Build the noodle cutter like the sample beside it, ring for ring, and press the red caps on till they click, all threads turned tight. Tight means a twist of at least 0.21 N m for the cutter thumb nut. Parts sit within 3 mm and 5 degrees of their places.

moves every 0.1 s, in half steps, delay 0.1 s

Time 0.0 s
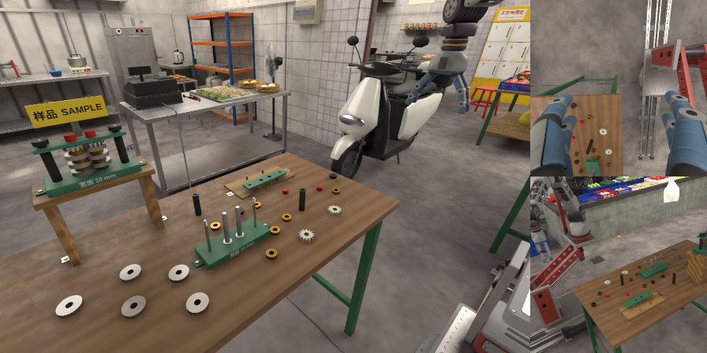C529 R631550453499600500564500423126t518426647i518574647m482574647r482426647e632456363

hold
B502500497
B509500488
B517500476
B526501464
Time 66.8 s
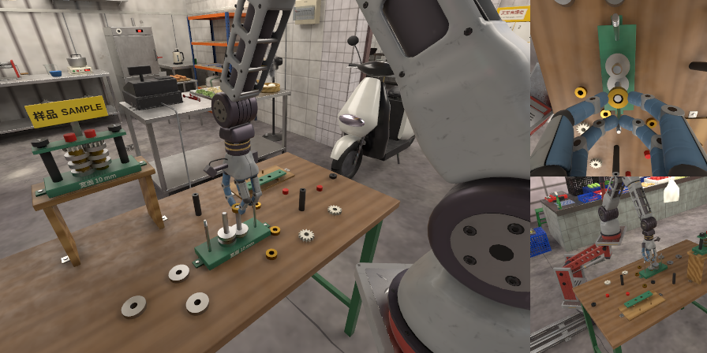C529 R484598391501600500436500577024t519480647i518520646m482508643r482492643e520459351

R500562500
R500558500
R500540500
R500520500
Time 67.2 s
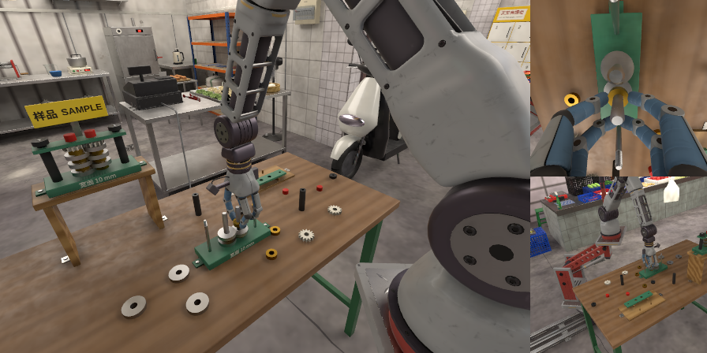C529 R484611391501600500436501577024t519480647i518520646m482508643r482492643e515466357

hold
hold
hold
Rt500507498i499491498
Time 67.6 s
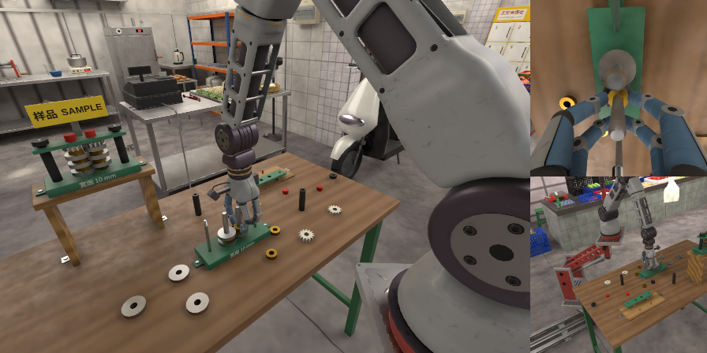C529 R484613391501600500436500577024t519480647i518520646m482508643r482492643e514468358

Rt500502499i500497499
Rt500499500i500501500
Rm500501500r500499500
Rt500499500i500501500m500502500r500498500
hold
Rt500497500i500503500m500504501r500496501
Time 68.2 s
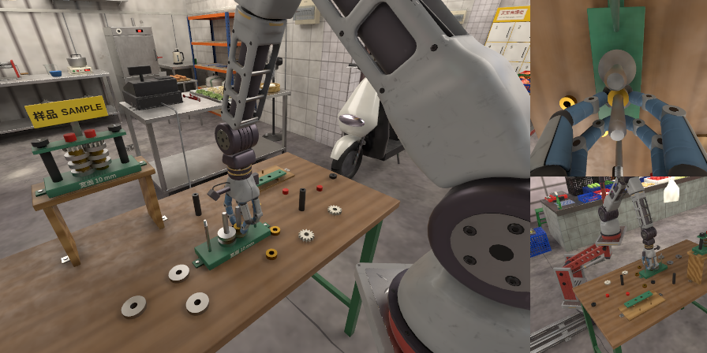C529 R484613391501600500436500577028t519478647i518522647m482509643r482491643e514468358

Rt500494500i500507500m500511502r500489502
Rt500491500i500511500m500517503r500483503
Rm500517502r500484502
Rt500497500i500504500r500489501
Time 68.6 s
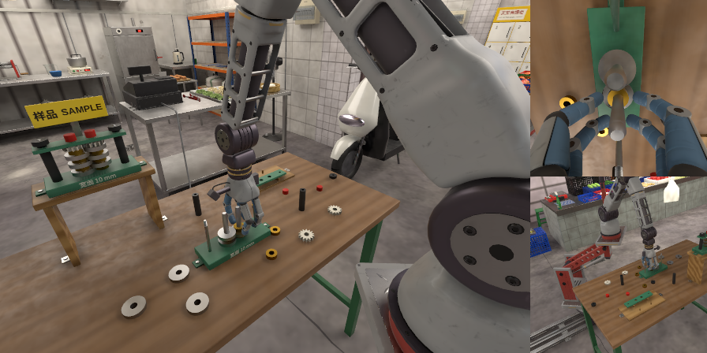C529 R484613391501600500436500577041t519472647i518528647m482518645r482481645e514468358

Ri500499500m500506501
R500498500i500499500m500503501
R500486500
R500466500
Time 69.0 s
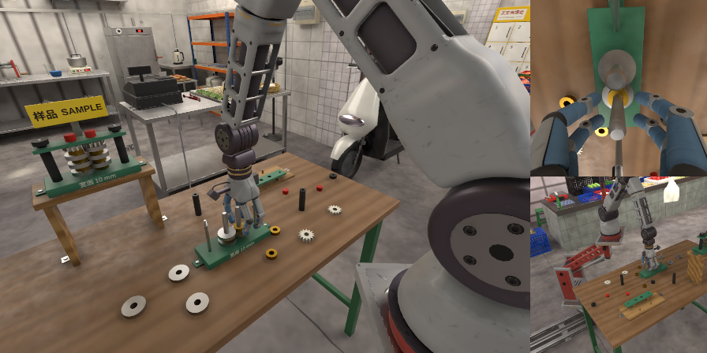C529 R484613391501600500436500577047t519468647i518531647m482530647r482470646e514468358

R500438500
R499416498
R493418490
R480436480r500499501
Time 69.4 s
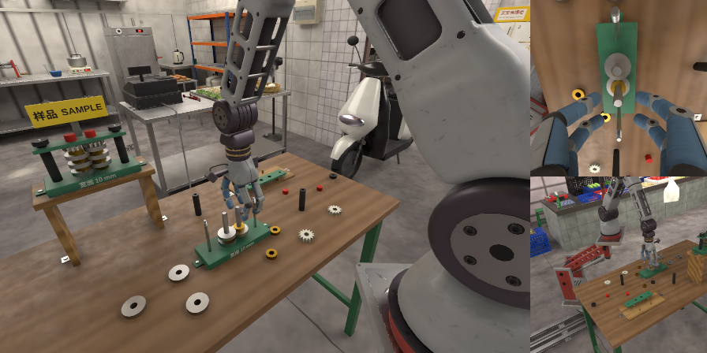C529 R483598391501600500436500577047t519468647i518531647m482530647r482470646e519460352

R456456460
R435470439
R424486427
R422496424
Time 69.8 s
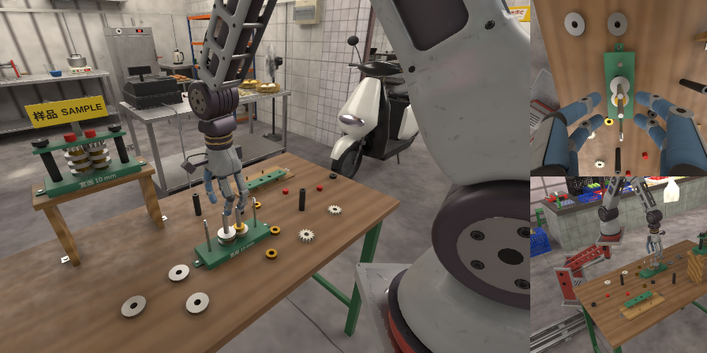C529 R473589380501600500436500577047t519468647i518531647m482530647r482469647e520455342

R422508424
R422514424
R423524425
R424532427
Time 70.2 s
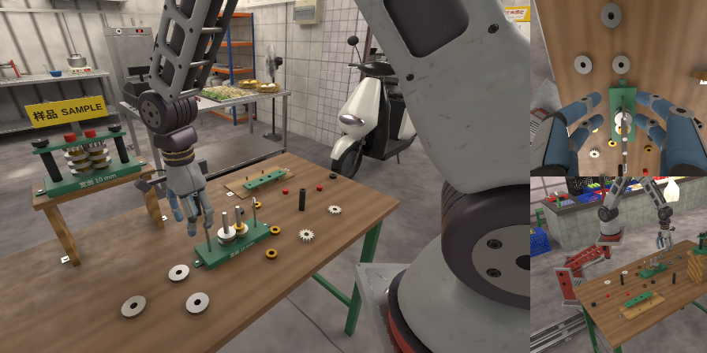C529 R458591366501600500436500577047t519468647i518531647m482530647r482469647e511457334

R426542430
R429550433
R434560437
R439566441
